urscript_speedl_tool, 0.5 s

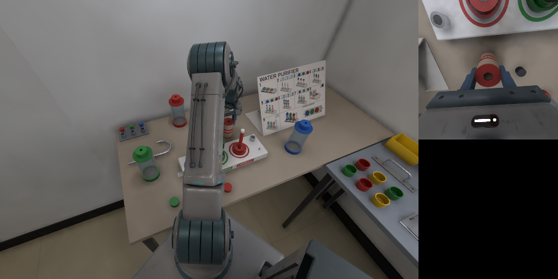R 92 675 688, 0 100 -1, -93 0 -38, 50. Base. Head -52 49. Camera 1609, 0 76 66, 100 0 0

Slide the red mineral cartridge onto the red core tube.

speedl(in_tool([0.021, 0.001, -0.213, 0.00, 0.00, 0.00]), a=5)
rq_move(151)
set_base([0.000, 0.000, 0.000])
set_head([0.00, 0.00])
